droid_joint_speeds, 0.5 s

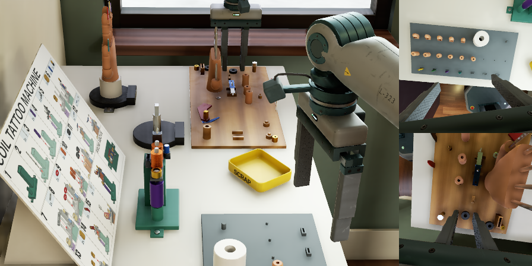R joints 42 89 -70 102 83 -62 -62, 402 -624 29, 0 0 -100, 97 -23 0, 36. L joints 73 42 -73 118 81 -101 73, 528 194 178, 0 0 -100, 0 -100 0, 128. Torso joints 755. Base. Camera 914 925 767, -23 -83 -50, -97 25 1

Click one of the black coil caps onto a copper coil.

[-0.01, -0.01, -0.01, -0.01, -0.01, 0.01, 0.00, 0.72, 0.00, 0.00, 0.00, 0.00, 0.00, 0.00, 0.00, 0.00, 0.000, 0.000, 0.000, 0.000]
